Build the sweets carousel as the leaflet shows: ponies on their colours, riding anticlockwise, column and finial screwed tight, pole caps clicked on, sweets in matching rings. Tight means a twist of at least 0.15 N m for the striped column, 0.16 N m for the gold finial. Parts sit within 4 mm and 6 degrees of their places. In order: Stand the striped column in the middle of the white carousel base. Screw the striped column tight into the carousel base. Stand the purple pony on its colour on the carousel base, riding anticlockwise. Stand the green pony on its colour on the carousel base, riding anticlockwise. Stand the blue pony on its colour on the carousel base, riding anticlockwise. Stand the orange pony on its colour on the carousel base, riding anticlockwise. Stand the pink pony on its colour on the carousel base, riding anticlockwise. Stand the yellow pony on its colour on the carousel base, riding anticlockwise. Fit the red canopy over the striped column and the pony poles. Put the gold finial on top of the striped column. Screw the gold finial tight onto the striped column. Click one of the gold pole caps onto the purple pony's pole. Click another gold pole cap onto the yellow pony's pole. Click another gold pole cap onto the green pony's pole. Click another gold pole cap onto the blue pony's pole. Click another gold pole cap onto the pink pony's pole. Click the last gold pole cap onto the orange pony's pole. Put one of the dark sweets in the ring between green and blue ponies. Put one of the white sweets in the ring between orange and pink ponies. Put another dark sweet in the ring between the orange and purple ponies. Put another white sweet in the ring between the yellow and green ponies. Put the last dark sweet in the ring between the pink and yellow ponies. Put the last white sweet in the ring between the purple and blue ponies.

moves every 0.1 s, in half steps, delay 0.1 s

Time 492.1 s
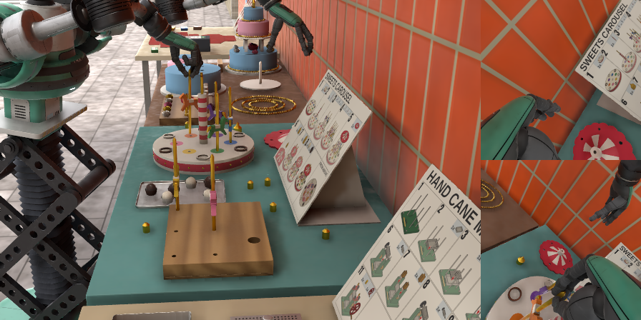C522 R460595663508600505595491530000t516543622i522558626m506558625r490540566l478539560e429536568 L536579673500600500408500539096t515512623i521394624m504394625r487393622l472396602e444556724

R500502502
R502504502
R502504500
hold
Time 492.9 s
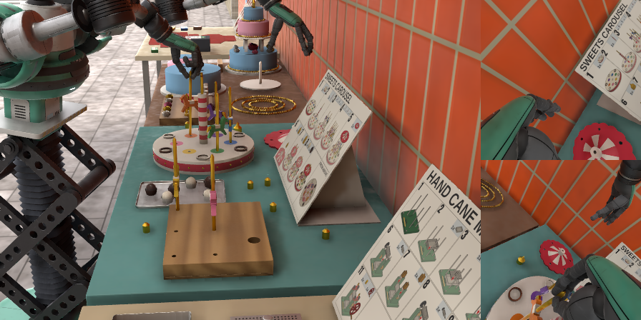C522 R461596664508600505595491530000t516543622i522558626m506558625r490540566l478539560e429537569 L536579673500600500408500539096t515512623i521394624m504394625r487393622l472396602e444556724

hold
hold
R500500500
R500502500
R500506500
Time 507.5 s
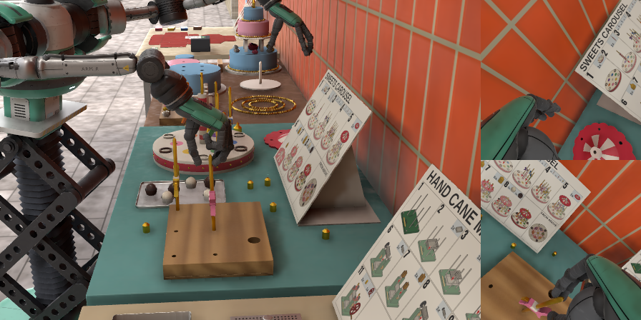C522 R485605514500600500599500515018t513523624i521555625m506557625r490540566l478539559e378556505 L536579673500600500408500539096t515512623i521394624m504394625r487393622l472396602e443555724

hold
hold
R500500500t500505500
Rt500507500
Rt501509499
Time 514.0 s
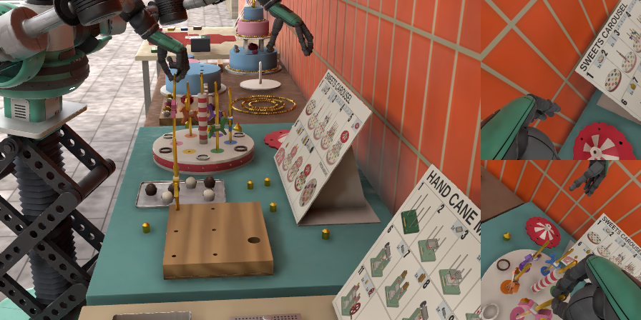C522 R452594645500600500599500514001t515541623i521556626m507558626r490540566l478539559e424531557 L536579673500600500408500539096t515512623i521394624m504394625r487393622l472396602e443555724

R502502500
R504504500
R506508500
R506510500
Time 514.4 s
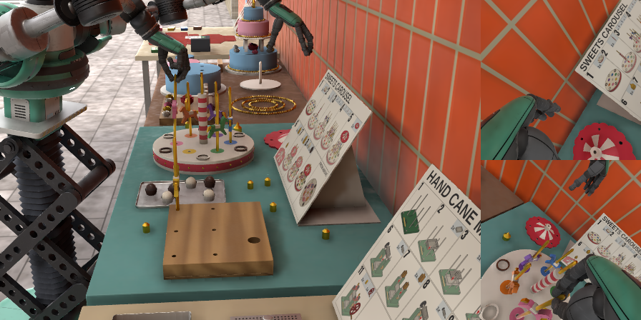C522 R453594645500600500599500514001t515541623i521556626m507558626r490540566l478539559e424531557 L536579673500600500408500539096t515512623i521394624m504394625r487393622l472396602e443555724

R506510500
R504506500
R502504500
hold
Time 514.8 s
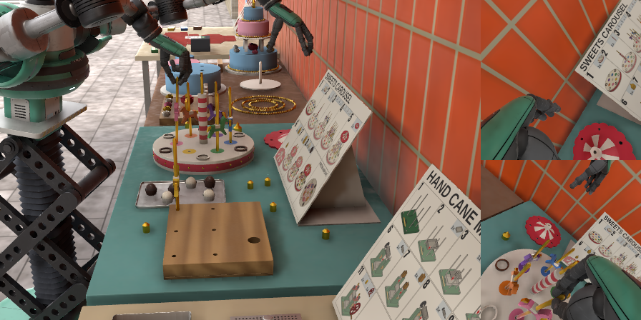C522 R454596645500600500599500514001t515541623i521556626m507558626r490540566l478539559e425532557 L536579673500600500408500539096t515512623i521394624m504394625r487393622l472396602e443555724

R500500500
hold
hold
R498498502
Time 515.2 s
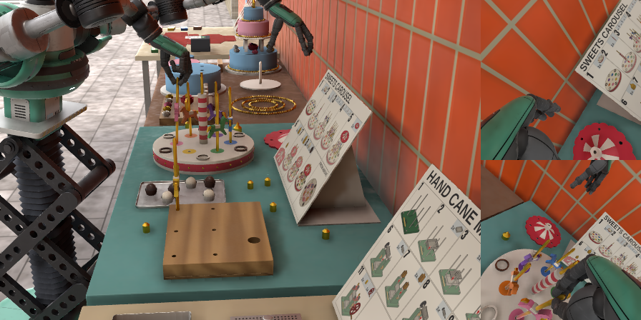C522 R454596645500600500599500514001t515541623i521556626m507558626r490540566l478539559e425532557 L536579673500600500408500539096t515512623i521394624m504394625r487393622l472396602e443555724

hold
R498500502
R498504500
R500506500
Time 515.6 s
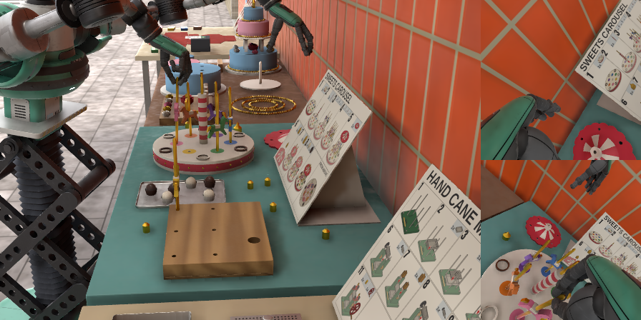C522 R454596646500600500599500514001t515541623i521556626m507558626r490540566l478539559e425532558 L536579673500600500408500539096t515512623i521394624m504394625r487393622l472396602e443555724

R500506500
R500504500
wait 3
R498500498
R498496498
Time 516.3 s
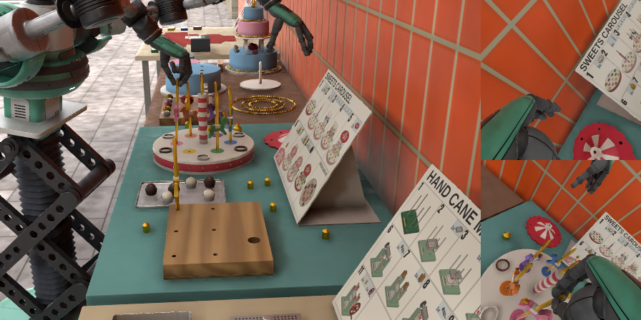C522 R454597646500600500599500514001t515541623i521555626m507557626r490540566l478539559e425533558 L536579673500600500408500539096t515512623i521394624m504394625r487393622l472396602e443555724

R500494500
R500494500
hold
R498496500
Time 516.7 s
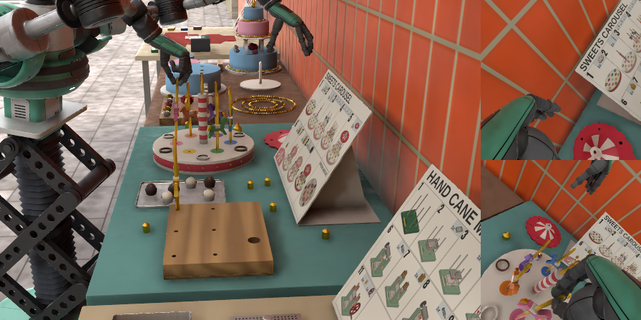C522 R454596646500600500599500514001t515541623i521555626m507558626r490540566l478539559e425532558 L536579673500600500408500539096t515512623i521394624m504394625r487393622l472396602e443555724

hold
R500498500
hold
hold
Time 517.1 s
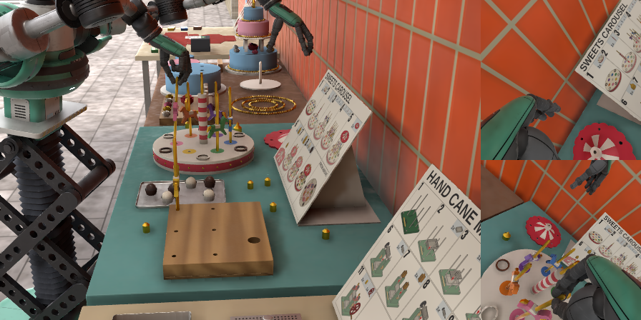C522 R454596646500600500599500514001t515541623i521555626m507558626r490540566l478539559e425532557 L536579673500600500408500539096t515512623i521394624m504394625r487393622l472396602e443555724

hold
R502500500
hold
R504502498
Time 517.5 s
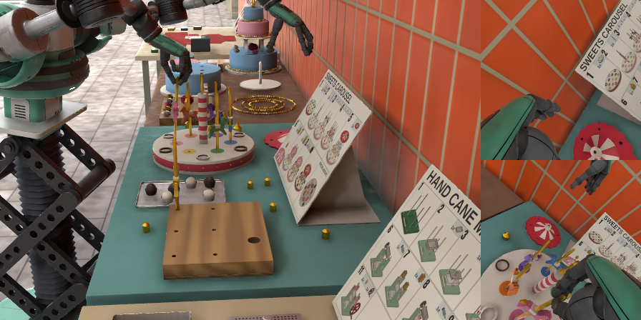C522 R454596646500600500599500514001t515541623i521555626m507558626r490540566l478539559e425532557 L536579673500600500408500539096t515512623i521394624m504394625r487393622l472396602e443555724

R506502498
R506502496
R504500498
hold
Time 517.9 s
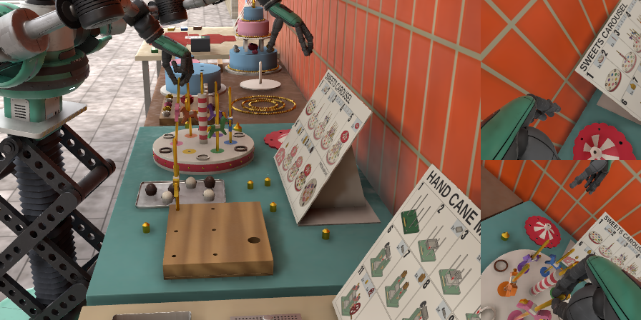C522 R455596645500600500599500514001t515541623i521555626m507558626r490540566l478539559e425533557 L536579673500600500408500539096t515512623i521394624m504394625r487393622l472396602e443555724

hold
hold
hold
hold
